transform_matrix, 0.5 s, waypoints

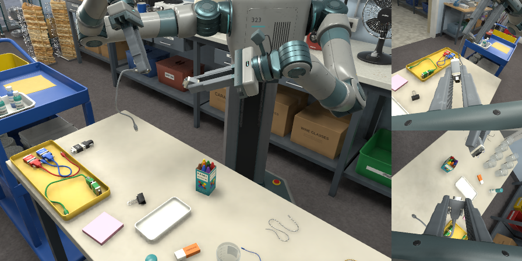R 505 -439 348, 44 30 -85, 90 -17 41, 30. L 570 -301 323, -24 -91 -35, -93 11 35, 15. Camera 1348 -316 680, -84 2 -54, 3 100 0
right matrix: 0.018 0.899 0.438 0.505 0.938 -0.168 0.305 -0.439 0.347 0.405 -0.846 0.348; gripper: 0.030
left matrix: 0.285 -0.929 -0.238 0.570 -0.405 0.108 -0.908 -0.301 0.869 0.355 -0.346 0.323; gripper: 0.015

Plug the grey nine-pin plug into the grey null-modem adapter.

right matrix: -0.404 0.779 0.479 0.560 0.889 0.212 0.405 -0.404 0.214 0.590 -0.779 0.367; gripper: 0.001
left matrix: 0.578 -0.779 -0.244 0.567 -0.424 -0.031 -0.905 -0.305 0.698 0.626 -0.348 0.341; gripper: 0.000
